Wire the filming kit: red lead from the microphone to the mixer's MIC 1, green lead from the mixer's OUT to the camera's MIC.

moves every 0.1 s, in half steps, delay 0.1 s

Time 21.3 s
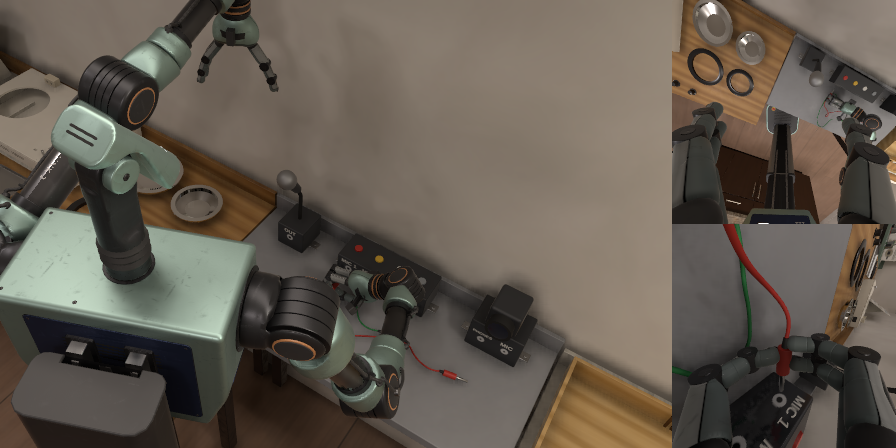C547 R520824497434561543441422521007t500488628i512511629m488512630e535770397 L465699532499600500598500483126t500575645i512426647m488426647e424664467

hold
hold
R505498507496498501500
R510498515494496501500
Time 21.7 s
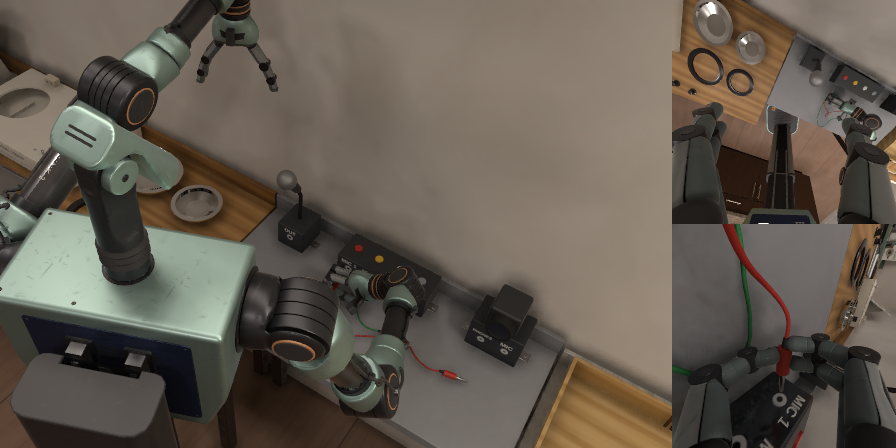C547 R521824497434561543441422521007t500488628i512511629m488512630e535770397 L464699532499600500598500483126t500575645i512426647m488426647e424664467

R509496517
R506496511500498500500
R503496508
R503496506
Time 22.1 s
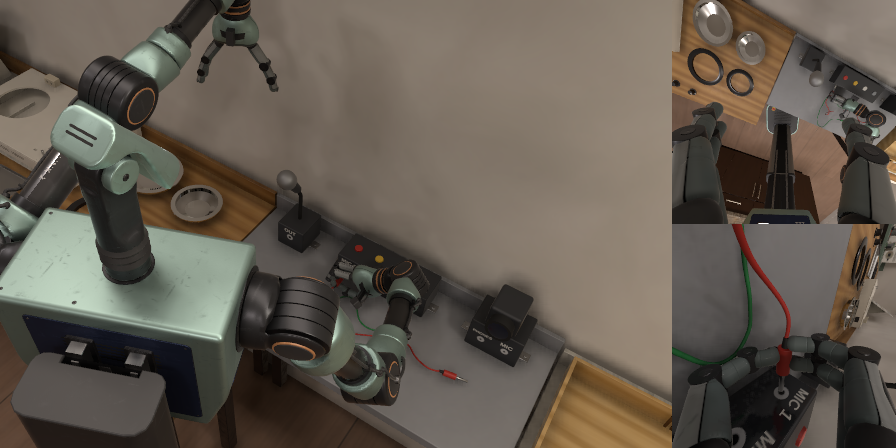C547 R523824500433562541441422522007t500488628i512511629m488512630e535769403 L464699532499600500598500483126t500575645i512426647m488426647e424664467

R503496506
R503498506
R501498504
hold
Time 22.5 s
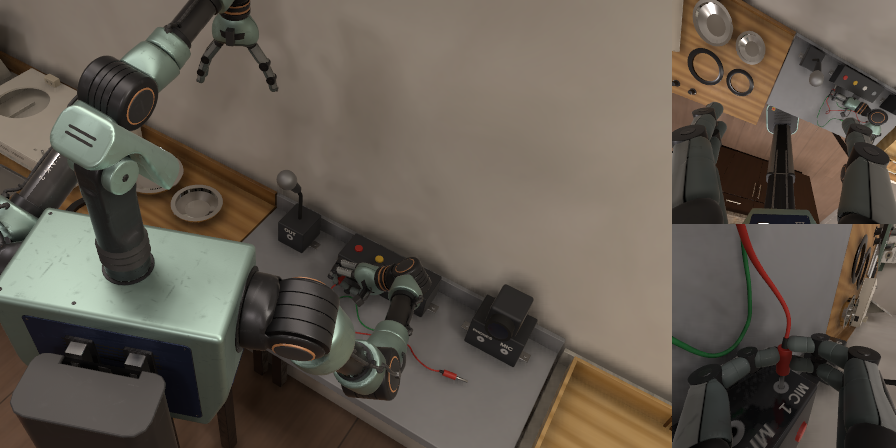C547 R524824502433562540441422521007t500488628i512511629m488512630e535768406 L464699532500600500598500483126t500575645i512426647m488426647e424664467

hold
hold
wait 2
R500498502
R503498508
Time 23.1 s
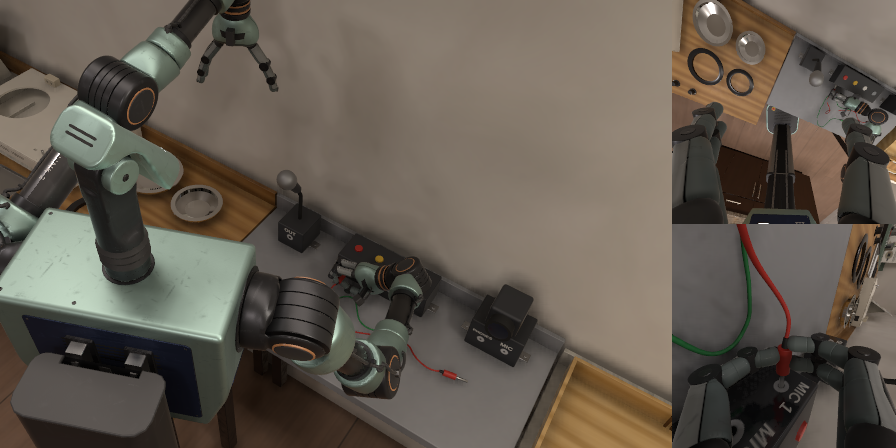C547 R524824502433562540441422521007t500488628i512511629m488512630e535768406 L464699532499600500598500483126t500575645i512426647m488426647e424664467

R505496509
R506496511
R508496513
R508498513
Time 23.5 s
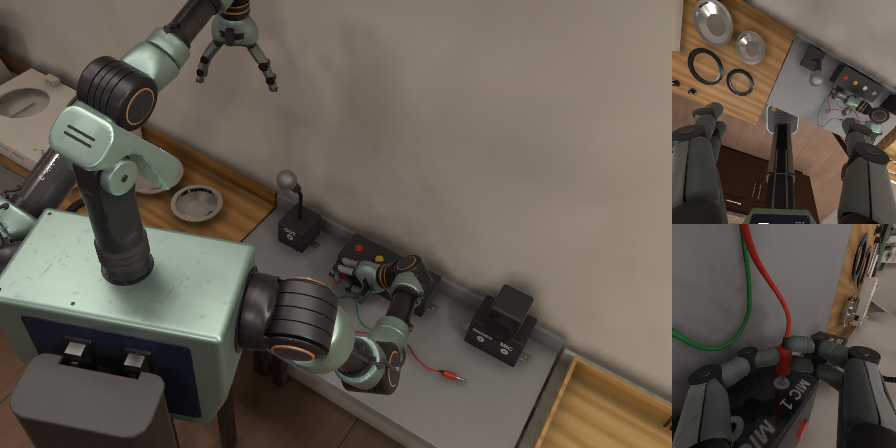C547 R525824504433562540441422521007t500488628i512511630m488512630e535767409 L464699532500600500598500483126t500575645i512426647m488426647e424664467

R508496513
R510496515
R510496517
R513496520
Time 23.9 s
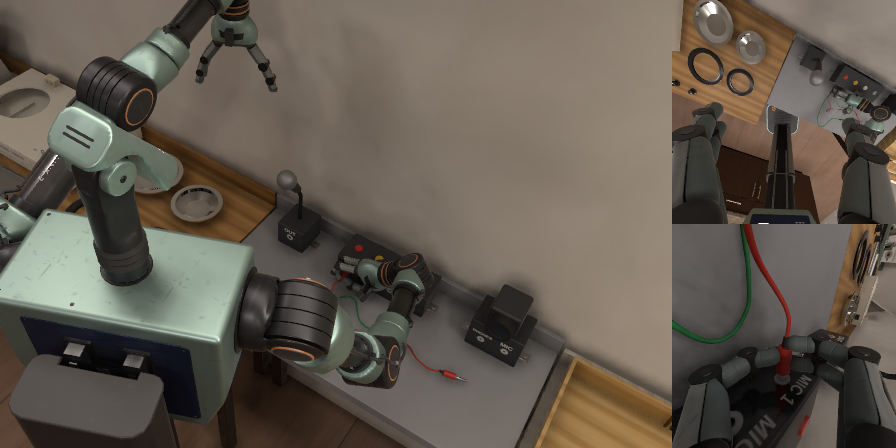C547 R526824505432562540441422521007t500488628i512511630m488512630e535766411 L464699531500600500598500483126t500575645i512426647m488426647e424664467

R513496520
R513496518
hold
hold
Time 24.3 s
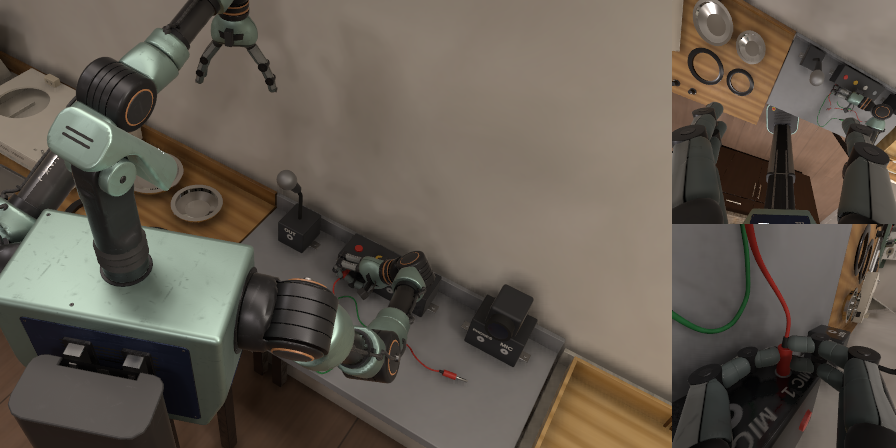C547 R527824507433562541442422522007t500488628i512511630m488512630e536765413 L464699531500600500598500483126t500575645i512426647m488426647e424665467

hold
hold
R507494507
R505494503
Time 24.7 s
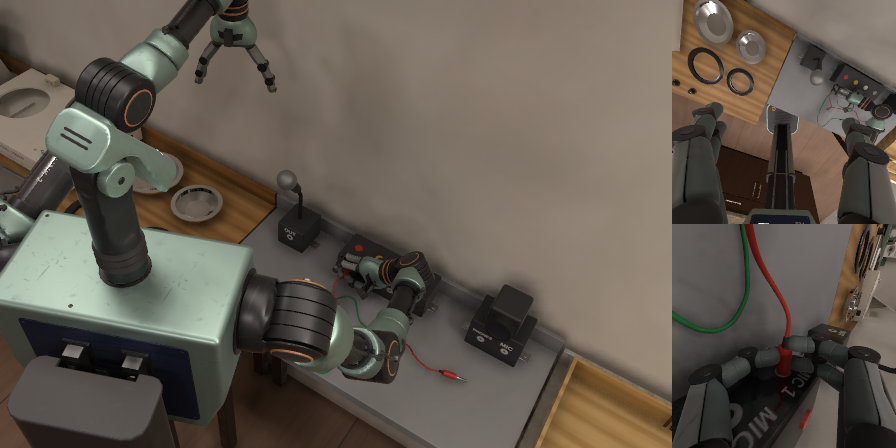C547 R527824507433562542442422522007t500488628i512511630m488512630e535765413 L464699531500600500598500483126t500575645i512426647m488426647e424665467

R502496500
R499496496
R499496494
hold
